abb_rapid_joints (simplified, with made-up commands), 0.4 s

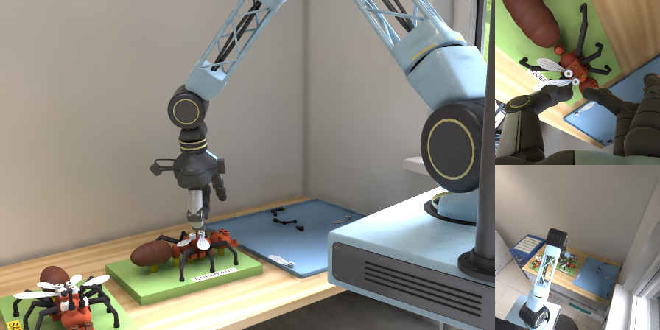R joints 16 40 27 110 -44 39 93, 697 13 901, 6 -15 -99, 62 -77 16, 14, tips 0 -20 157, 30 117 163, 0 18 160, -30 119 161. Torso joints 523. Camera -353 921 1361, 69 -69 -23, -71 -70 -2
MoveAbsJ [16.0,40.1,27.0,109.9,-44.0,39.0,92.6], v10, fine, tool0;
g_MoveTo 14.1;
Set_thumb [0.0,-19.6,157.4];
Set_index [30.3,117.1,162.9];
Set_middle [0.0,17.9,160.3];
Set_ring [-30.3,119.3,161.4];
Set_torso [523.0];

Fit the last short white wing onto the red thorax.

MoveAbsJ [16.5,39.7,27.3,109.9,-43.7,39.3,92.0], v10, fine, tool0;
g_MoveTo 17.4;
Set_thumb [0.0,-22.1,158.4];
Set_index [30.3,124.0,157.4];
Set_middle [0.0,19.9,160.3];
Set_ring [-30.3,124.4,156.9];
